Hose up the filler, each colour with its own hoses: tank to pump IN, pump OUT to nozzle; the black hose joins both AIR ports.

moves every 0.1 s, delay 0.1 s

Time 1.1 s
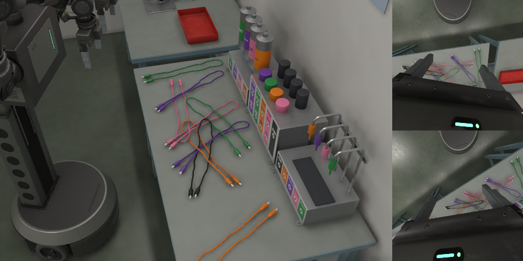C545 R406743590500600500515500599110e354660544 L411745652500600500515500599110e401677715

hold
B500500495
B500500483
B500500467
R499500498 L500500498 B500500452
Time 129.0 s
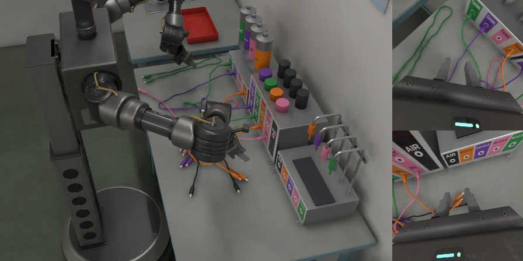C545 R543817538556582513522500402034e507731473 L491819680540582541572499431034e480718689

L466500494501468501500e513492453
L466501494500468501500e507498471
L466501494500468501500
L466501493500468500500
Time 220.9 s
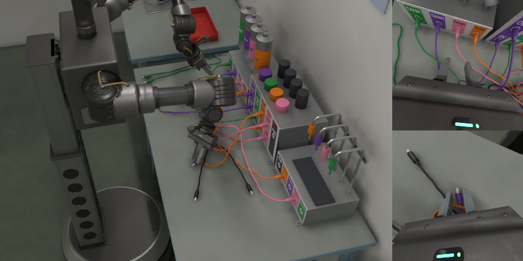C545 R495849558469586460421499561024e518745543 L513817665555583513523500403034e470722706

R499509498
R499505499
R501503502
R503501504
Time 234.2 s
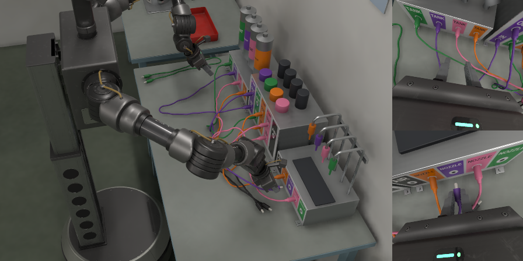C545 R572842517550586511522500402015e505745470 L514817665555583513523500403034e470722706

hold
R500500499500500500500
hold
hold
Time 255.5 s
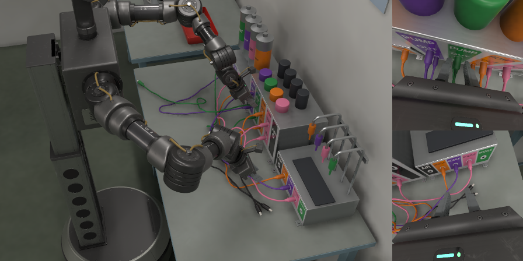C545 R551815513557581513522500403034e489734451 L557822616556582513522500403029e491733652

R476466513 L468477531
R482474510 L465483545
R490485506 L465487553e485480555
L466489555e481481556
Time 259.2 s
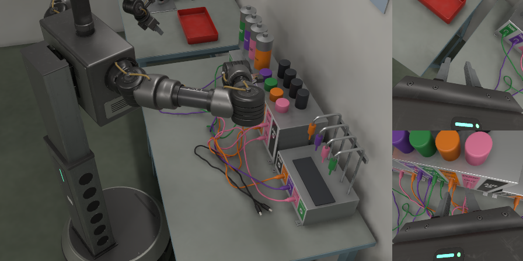C545 R555802587545582535562500421034e535726505 L454802724545582536562500422033e381715734

R493501505500498500500
R485503511500495500500
R473507521500490500500
R462509531500486500500
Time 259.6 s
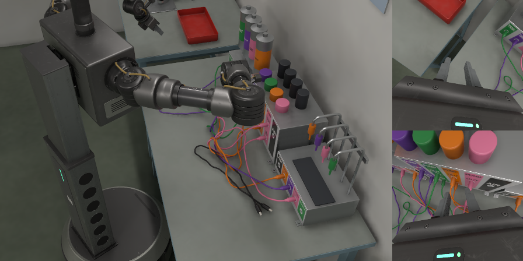C545 R553803589544582537564500423034e536726506 L454802724545582536562500422033e381715734

R453510538500483500500e512501540
R448511542500481500500e512502547
R446511542500480500500e510503551
R445510542500480501500
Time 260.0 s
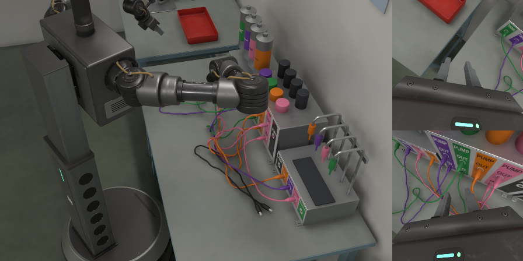C545 R536807603536582545579499439034e540727521 L454802724545582536562500422033e381715734

R446509541500480501500
R446507542501480501500
R445507543500480500500e496507560
R445506543500481500500e492507562
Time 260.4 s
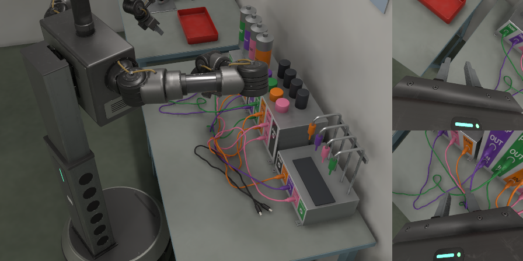C545 R511811622519582554594500466034e542730550 L454802724545582536562500422033e381715734

R445506543500481500500e488507560
R446505542500480501500e488510553
R446505542500480500500e483512552
R447507541500480500500e482514550
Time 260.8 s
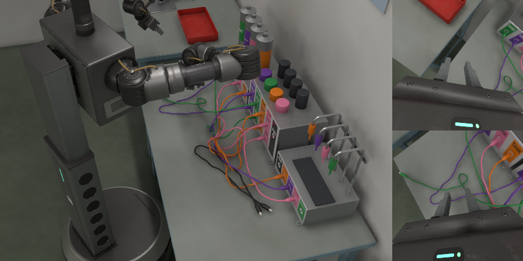C545 R489813639504582557600500493034e537734574 L454802724545582536562500422033e381715734

R446509541501481500500e479518547
R447511541501481501500e477518542
R447513541500481501500
R447516541500480500500
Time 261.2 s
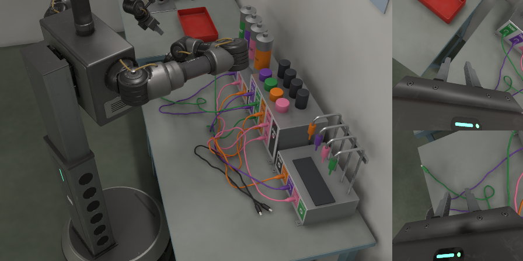C545 R470816654491582556599500516034e530739588 L454802724545582536562500422033e381714734

R448519541500481500500
R449522540501481500500
R451524538501482500500
R453526536500483500500
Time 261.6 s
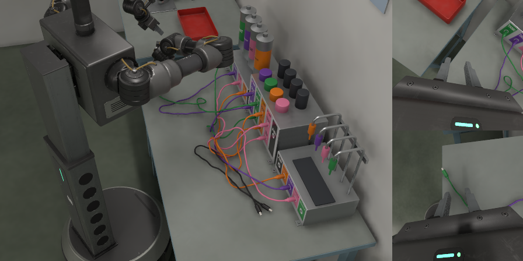C545 R447825672474582551589500545034e514751608 L454802724545582536562500422033e381715734

R465531527500487500500
R480535517500492500500
R493530507
R500521501
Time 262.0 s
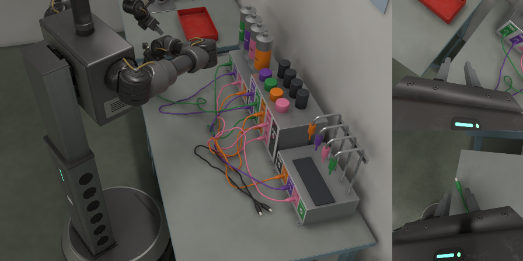C545 R434838682467582546581500559034e503760614 L454802724545582536562500422033e381715734

R502510499
hold
hold
hold
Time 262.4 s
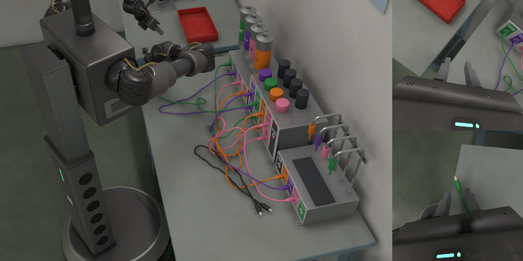C545 R434841682467582546581500559034e503762614 L454802724545582536562500422033e381715734

R500503501502498501494
R499507503503497502500
R498512505504495504500
R496514508505494505500
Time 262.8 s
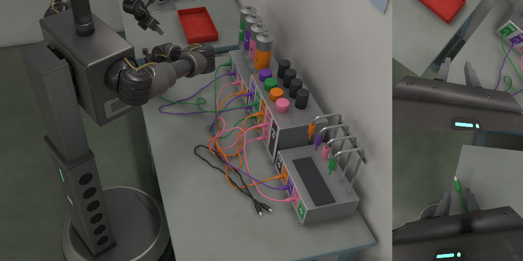C545 R434843683465581547580500560034e503763613 L454802724545582536562500422033e381715734

R494517509505494504500
R493517509504495503500
R493514508503497502500
R494511506
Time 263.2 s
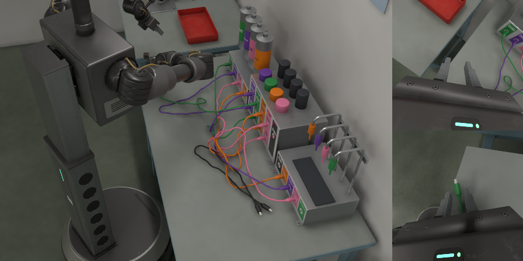C545 R431850687456576549574500567028e500771612 L454802724545582536562500422033e381715734

R496507504
R498504503
hold
hold
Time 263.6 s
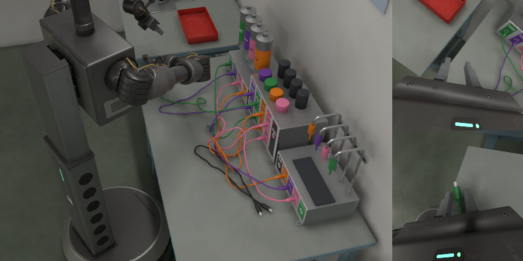C545 R430853689455575549574500567028e499773612 L454802724545582536562500422033e381715734

R500500500
R500500500500500500472
hold
hold
hold
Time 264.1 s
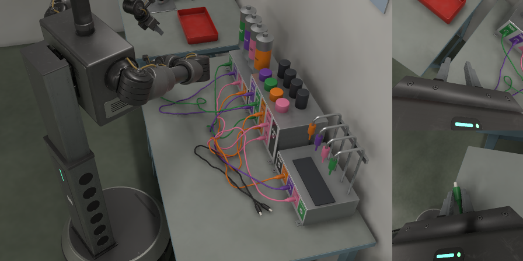C545 R430853689455575549574500567016e498773612 L454802724545582536562500422033e381715734

hold
hold
R500491500
R501481498e508485502
R509469492500502500500e519475498
